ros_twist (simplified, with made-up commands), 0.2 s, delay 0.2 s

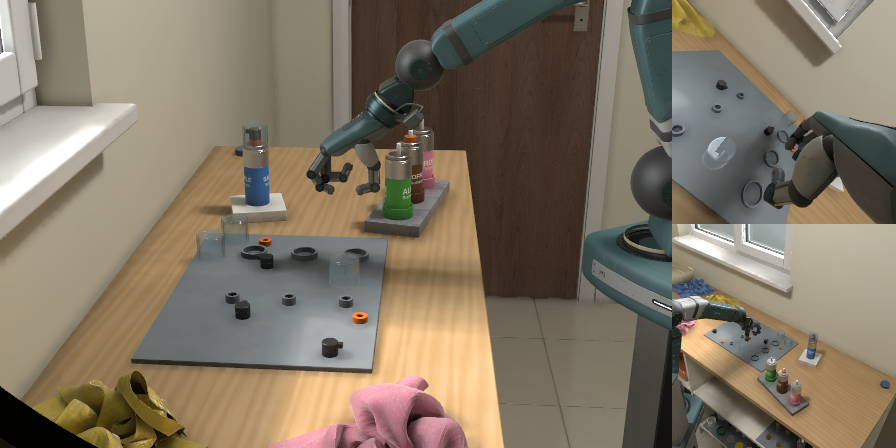R 493 -254 925, 0 0 -100, 85 -53 0, 20, tips 17 23 107, 17 71 107, 6 44 74. Base. Camera 1145 991 1411, -42 -83 -35, -89 46 -1

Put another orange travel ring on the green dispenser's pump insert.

twist: {linear: {x: 0.090, y: 0.196, z: -0.070}, angular: {x: 0.00, y: 0.00, z: 0.42}}
gripper: {position: 0.020}
thumb: {thumb_x: 0.000, thumb_y: 0.000, thumb_z: 0.000}
index: {index_x: 0.000, index_y: 0.000, index_z: 0.000}
middle: {middle_x: 0.000, middle_y: 0.000, middle_z: 0.000}
cmd_vel: {linear: {x: 0.000, y: 0.000}, angular: {z: 0.00}}
